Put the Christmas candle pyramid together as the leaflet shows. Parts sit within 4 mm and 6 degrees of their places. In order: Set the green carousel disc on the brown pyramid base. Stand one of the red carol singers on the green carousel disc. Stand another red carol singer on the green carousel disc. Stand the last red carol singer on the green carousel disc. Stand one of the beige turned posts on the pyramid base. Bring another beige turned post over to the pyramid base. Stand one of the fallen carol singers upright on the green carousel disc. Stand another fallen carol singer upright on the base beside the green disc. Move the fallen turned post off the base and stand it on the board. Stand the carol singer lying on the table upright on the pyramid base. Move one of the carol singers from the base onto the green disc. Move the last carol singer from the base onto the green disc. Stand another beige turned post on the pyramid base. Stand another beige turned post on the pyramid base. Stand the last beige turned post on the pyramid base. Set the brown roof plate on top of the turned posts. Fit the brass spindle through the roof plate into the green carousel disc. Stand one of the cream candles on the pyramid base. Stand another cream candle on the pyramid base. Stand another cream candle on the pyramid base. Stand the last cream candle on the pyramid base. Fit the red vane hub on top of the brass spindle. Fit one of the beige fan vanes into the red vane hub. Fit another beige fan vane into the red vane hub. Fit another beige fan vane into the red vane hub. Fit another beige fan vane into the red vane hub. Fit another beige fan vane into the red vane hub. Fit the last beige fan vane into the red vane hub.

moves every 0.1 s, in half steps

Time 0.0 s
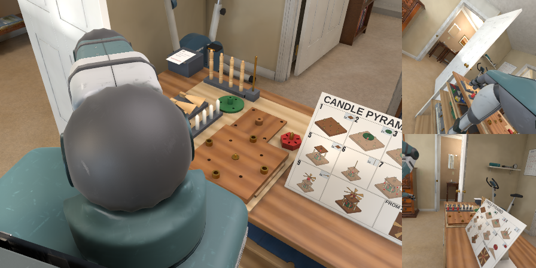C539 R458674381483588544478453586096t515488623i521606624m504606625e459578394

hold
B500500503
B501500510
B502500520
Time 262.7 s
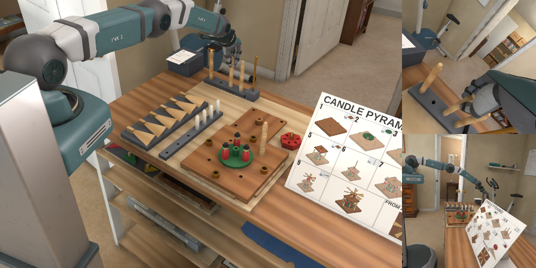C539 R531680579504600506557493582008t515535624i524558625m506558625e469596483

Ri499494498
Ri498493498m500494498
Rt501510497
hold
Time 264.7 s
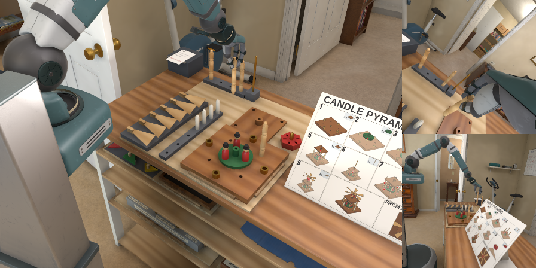C539 R528656530506600506569492571007t515535624i524557626m506557625e468541464

R492486380499514501500
R491486379499516501500
R492488377499516501500
R494492379497516500500
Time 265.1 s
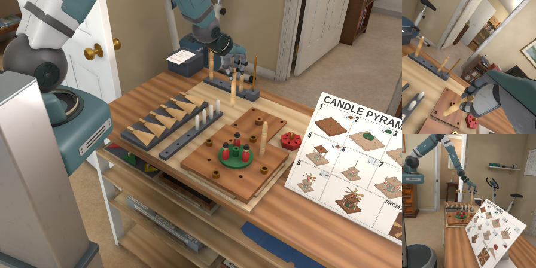C539 R526653506506600505577492563007t515535624i524557626m506557625e466530452

R498496380499518501500
R501502380499520501500
R505508378499522501500
R506514377500524500500
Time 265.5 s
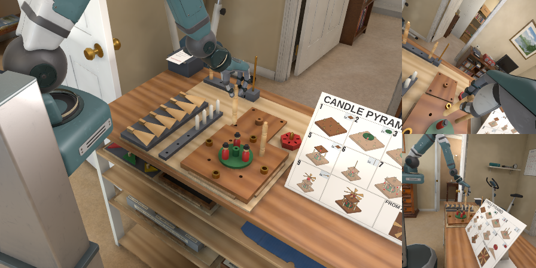C539 R525653482506600504585492551007t515535624i524557626m506557625e466524442

R511522378500524500500
R513528381497524500500
R515540385497526500500
R515550393500524500500
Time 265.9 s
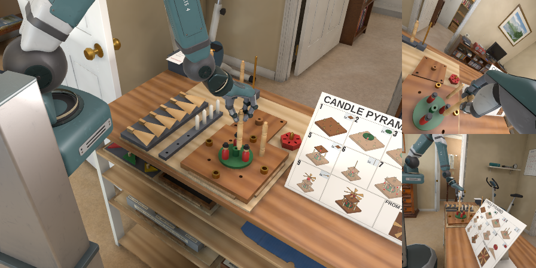C539 R527660459507600503593492535007t515535624i524557626m506557625e471525434

R513562416500520500500
R510566443499512499500
R505554472499506499500
R502532489
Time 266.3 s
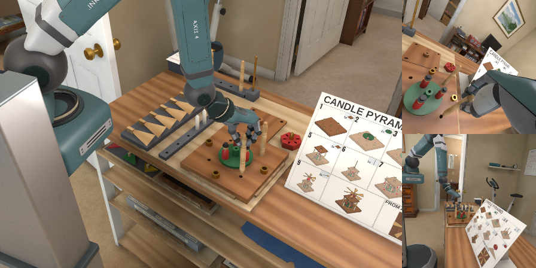C539 R529672449508600502596492528007t515535624i524557626m506557625e482534431

R500514497
R500506497
hold
hold
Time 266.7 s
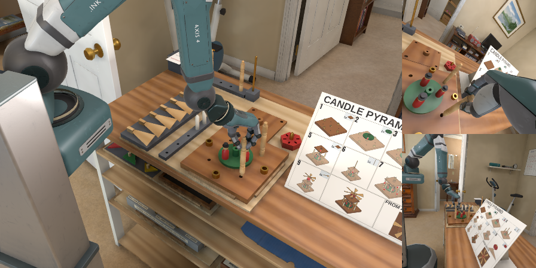C539 R529673448508600502596492528007t515535624i524557626m506557625e483536431

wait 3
R501504501500502503500i498492496
R501508501502502504500
R500508500502502504500
R500504500501502501500
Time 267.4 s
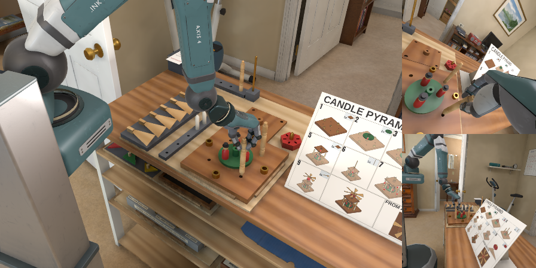C539 R529674449506600503596494527007t515535624i523557625m506557625e484537432

hold
hold
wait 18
Rt501514495i499493498
R500500500499498501500
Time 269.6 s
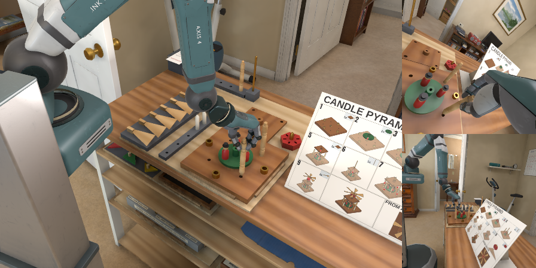C539 R529674449506600503596494526007t515535624i524557625m506558625e484537432

R499502501493492502500
R500502503490488502500
R500500503493492502500
R500500500496496502500
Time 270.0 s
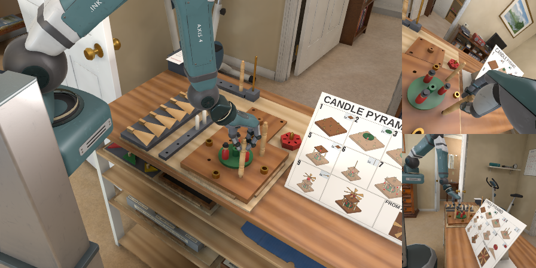C539 R529675449504600498595496532007t515535624i524557625m506558625e484537432

hold
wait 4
R501500501
R502500504
R502500504
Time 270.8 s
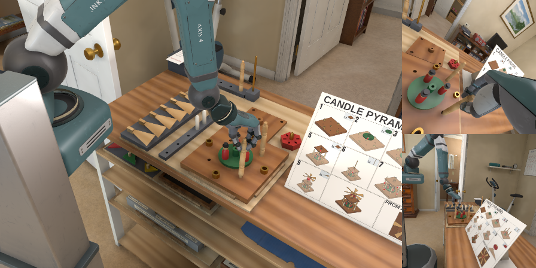C539 R529675449504600498594497533007t515535624i524557625m506558625e484537432

R502502504
R501502501500500500500
hold
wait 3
R500502500
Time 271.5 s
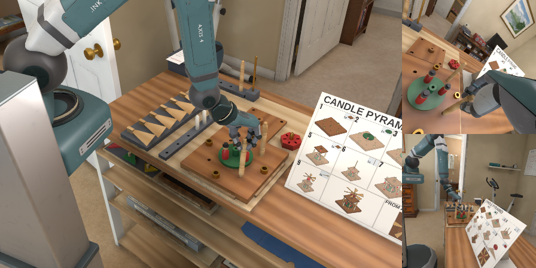C539 R529675449504600498594497533007t515535624i524557625m506558625e484537432

R500504500
R500504500
R500504500
R500504500
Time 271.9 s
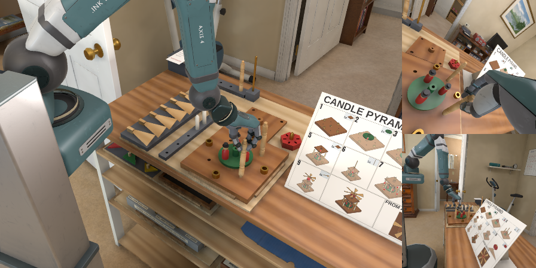C539 R530676449504600498594497533007t515535624i524557625m506558625e484538432

hold
hold
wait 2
R500504500t502513495i498492497m500493497
R499510499
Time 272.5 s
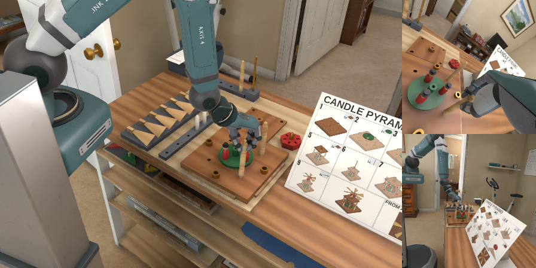C539 R530676449504600498594497533007t515535624i524557625m506558625e485538433

R497512497
R497508497
R499506499
hold
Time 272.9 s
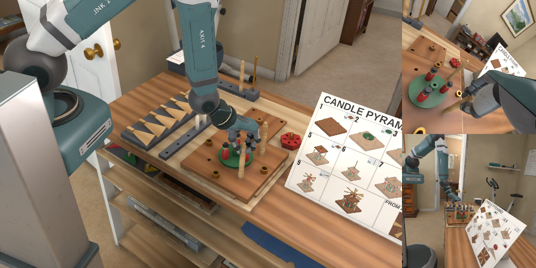C539 R529678449504600498594497533007t515535624i524557625m507557625e486540433

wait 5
Rt501507498i499496499m500497499
Rt500499500i500499500m500499500
Rt500498500i500502500m500502500
Rt500496500i500504500m500505500
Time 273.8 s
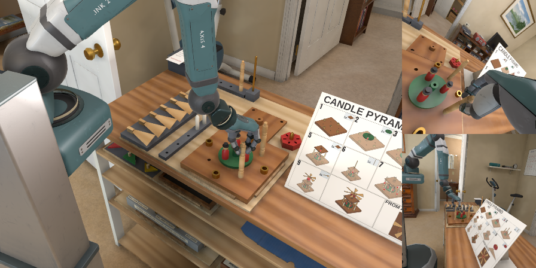C539 R529678449504600498594497533011t515532624i524558625m507559625e486540433

Rt500492500i501510500m500511500
Rt500491500i500511500m500511500
Rt500495500i500507500m500506500
hold
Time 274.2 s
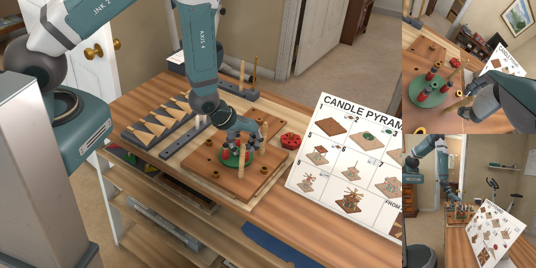C539 R529679449504600498594497533029t515525624i524568625m507569625e486540433

hold
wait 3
R500486500
R500468500
R499448499
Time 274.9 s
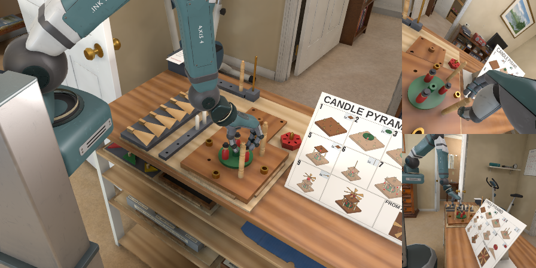C539 R529674449504600498594497533029t515525624i524568625m507569625e484537432

R499434504
R502432527500494500500
R507438554500488500500
R512452583500482500500
